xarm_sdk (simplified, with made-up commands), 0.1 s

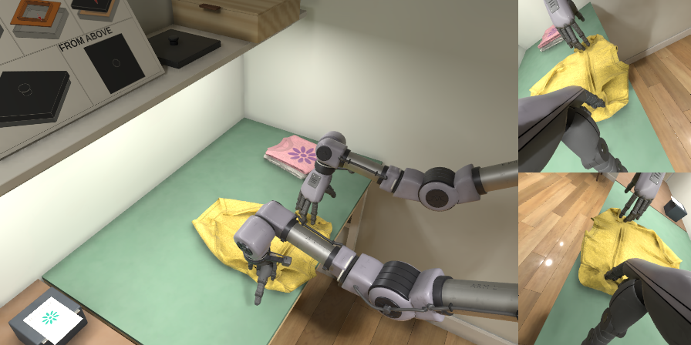R 625 -179 41, -9 -32 -94, 24 91 -33, 96, tips 15 -13 123, 26 106 124, 5 118 122, -16 106 122, -39 101 104. L 624 183 42, -9 32 -94, -24 91 33, 96, tips 15 12 123, 26 -106 124, 5 -118 122, -16 -106 122, -39 -100 104. Base. Camera 290 764 938, 41 -68 -61, -85 -52 1
right.set_servo_cartesian([624.8, -179.5, 41.2, -160.6, -0.6, 165.3])
right.set_gripper_position(850)
right.move_thumb(15.5, -12.6, 122.9)
right.move_index(25.9, 105.6, 124.4)
right.move_middle(5.0, 117.7, 122.3)
right.move_ring(-16.1, 106.3, 121.6)
right.move_little(-39.5, 100.8, 103.9)
left.set_servo_cartesian([623.6, 183.4, 41.5, 160.8, -0.6, -165.3])
left.set_gripper_position(850)
left.move_thumb(15.4, 12.2, 122.5)
left.move_index(25.9, -105.5, 124.4)
left.move_middle(5.0, -117.5, 122.4)
left.move_ring(-16.1, -106.2, 121.7)
left.move_little(-39.2, -99.6, 104.5)
base.move(0.0, 0.0, 0.0)

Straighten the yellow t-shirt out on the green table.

right.set_servo_cartesian([624.3, -188.9, 39.9, -159.0, -0.2, 164.1])
right.set_gripper_position(827)
right.move_thumb(15.6, -12.6, 123.2)
right.move_index(25.9, 105.4, 124.4)
right.move_middle(5.0, 74.3, 124.2)
right.move_ring(-16.1, 105.5, 121.6)
right.move_little(-40.0, 102.2, 103.0)
left.set_servo_cartesian([623.3, 193.3, 40.3, 159.1, -0.2, -163.9])
left.set_gripper_position(826)
left.move_thumb(15.4, 12.8, 123.7)
left.move_index(26.1, -105.4, 124.5)
left.move_middle(5.0, -74.6, 124.5)
left.move_ring(-16.3, -106.7, 121.8)
left.move_little(-39.9, -101.6, 103.4)
